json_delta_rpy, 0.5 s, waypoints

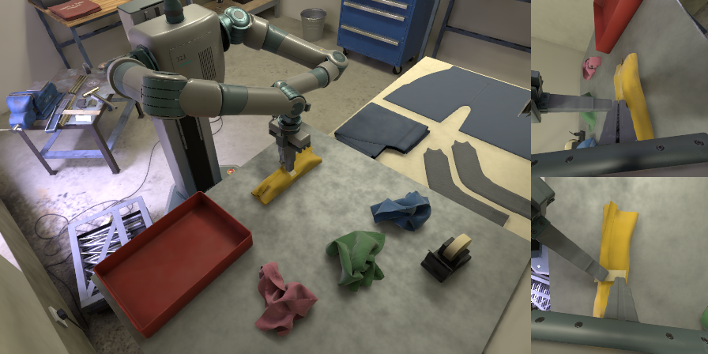R 594 -9 77, 0 0 -100, 100 -3 0, 0. L 552 9 68, 65 -59 -48, -59 1 -81, 2. Base. Camera 1131 -593 887, -51 45 -73, 70 71 -5

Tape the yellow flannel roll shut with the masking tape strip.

{"right": {"position": {"x": -3.4, "y": 7.5, "z": -10.3}, "rotation": {"roll": 0.1, "pitch": -0.1, "yaw": 0.2}}, "left": {"position": {"x": -0.5, "y": -0.1, "z": 0.1}, "grip": 0.00}, "base": {"forward": -0.2, "left": 0.0, "turn_left": 0.0}}
